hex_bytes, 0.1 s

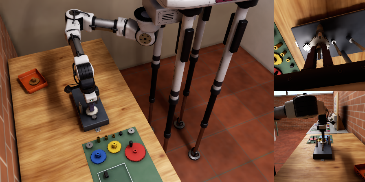R -207 916 763, 0 100 -1, -39 0 92, 15. Base. Camera 1850, 1 73 69, 100 -1 0

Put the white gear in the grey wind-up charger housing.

7FE800818800800800FFF800800800
